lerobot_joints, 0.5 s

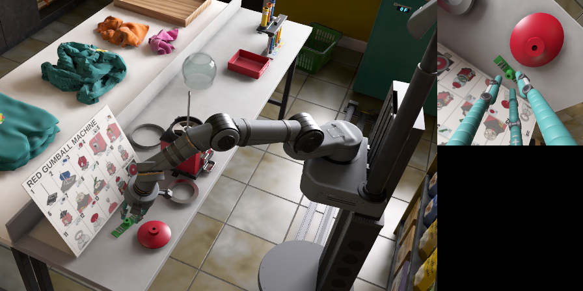R joints -35 1 70 56 -36 54 -34, 685 326 75, 30 -13 -95, -88 35 -32, 38. Torso joints 777. Base. Camera 240 1260 1362, 13 -72 -68, -96 -25 8
{"j1.pos": -34.9, "j2.pos": 1.0, "j3.pos": 69.7, "j4.pos": 55.9, "j5.pos": -36.4, "j6.pos": 53.7, "j7.pos": -34.2, "grip.pos": 30, "t1.pos": 776.9, "forward.pos": 0.0, "left.pos": 0.0, "turn_left.pos": 0.0}

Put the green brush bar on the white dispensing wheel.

{"j1.pos": -33.9, "j2.pos": 0.6, "j3.pos": 79.4, "j4.pos": 46.2, "j5.pos": -36.1, "j6.pos": 53.4, "j7.pos": -35.2, "grip.pos": 30, "t1.pos": 777.0, "forward.pos": 0.0, "left.pos": -0.1, "turn_left.pos": 0.0}
